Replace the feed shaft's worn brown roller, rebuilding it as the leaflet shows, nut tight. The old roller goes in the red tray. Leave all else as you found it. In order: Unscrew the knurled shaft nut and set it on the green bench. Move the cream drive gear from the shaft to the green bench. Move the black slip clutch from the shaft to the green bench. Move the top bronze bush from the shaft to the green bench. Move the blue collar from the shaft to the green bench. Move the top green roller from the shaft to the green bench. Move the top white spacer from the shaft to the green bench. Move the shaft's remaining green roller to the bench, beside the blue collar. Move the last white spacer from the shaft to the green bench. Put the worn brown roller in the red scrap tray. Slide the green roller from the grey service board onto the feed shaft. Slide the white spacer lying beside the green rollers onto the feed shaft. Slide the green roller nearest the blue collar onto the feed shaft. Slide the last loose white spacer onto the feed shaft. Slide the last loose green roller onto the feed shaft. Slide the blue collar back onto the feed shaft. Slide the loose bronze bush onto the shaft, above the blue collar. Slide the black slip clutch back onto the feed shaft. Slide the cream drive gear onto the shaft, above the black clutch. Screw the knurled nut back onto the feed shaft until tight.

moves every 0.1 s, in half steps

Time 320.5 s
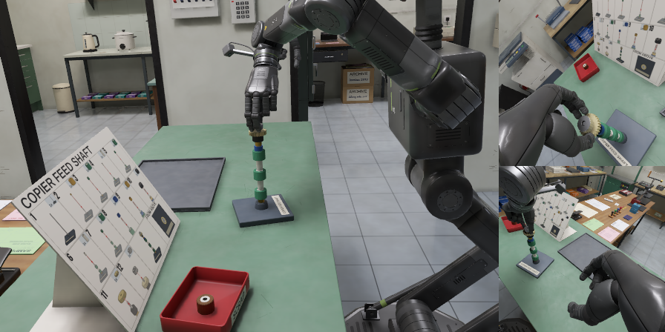C521 R527555597513591460405500469026t515518624i515575625m506544574r490540566l479539559e598541673 L501578518500600500525500597031t515477624i523430625m507430625r490460566l478461560e541509476

Lt500496500m500505500
Lt500496500i500504500m500499500
Lt499500500i500501500m500502500
Lt500495499i500503499m500504499l501500499
Lt500491498i499505499m499507498r500500497l501500497
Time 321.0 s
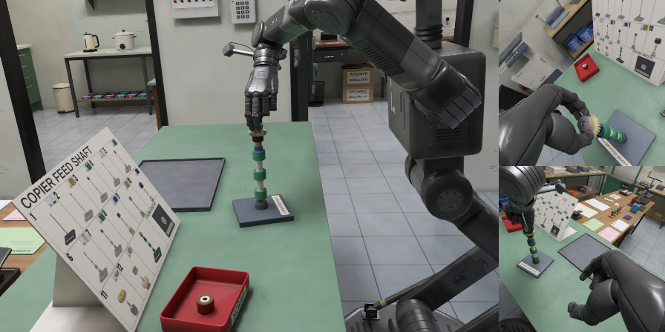C521 R527555597513591460405500469026t515518624i515575625m506544574r490540566l479539559e598541673 L501578518500600500525500597023t515472624i524434626m507433626r490460566l479461559e541509476

L502498498500504500500t501491497
L502498498500518500500i499505499r500500497l501500497
L502498498502540500500t500493498r500500497l501499497
L503498496502570500500e518492450
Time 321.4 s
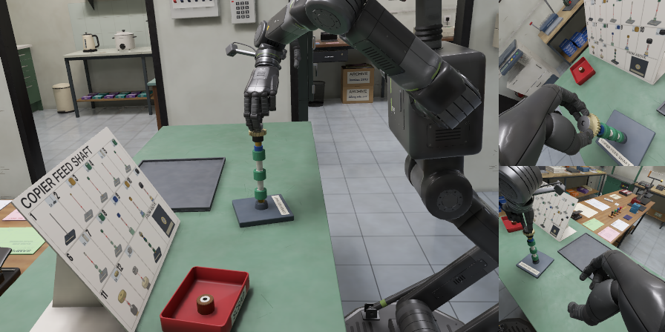C521 R527555597513591460405500469026t515518624i515575625m506544574r490540566l479539559e598541673 L501578519500600500536500593021t516471624i523434626m506434626r490460562l479461556e542509474

L503498496502594500500t500491498i499506498m500507498r500500497l500500498
L505498497500608500500t500492498i500505498m501505498r500499497l500500498
L505498497500610500500t500490498m501506498l500500498e523520399
L503498496500612500500t499489497i499506498r500499498l500499498
